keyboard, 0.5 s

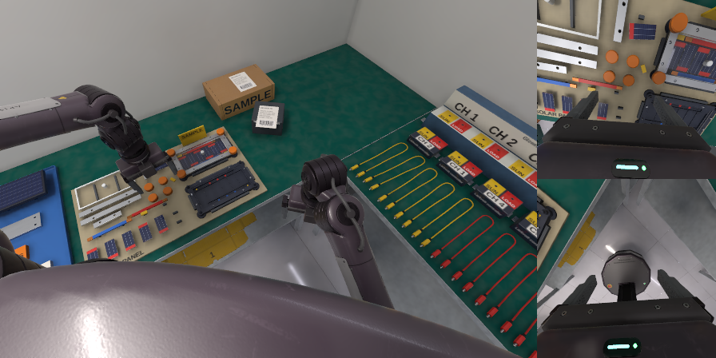R 103 579 235, 0 100 0, 98 0 -21, 110. L -340 616 374, 0 100 0, 79 0 62, 100. Camera 721, 0 85 52, 100 0 0

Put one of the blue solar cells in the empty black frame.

L> d3 f18 s53 q40 x36
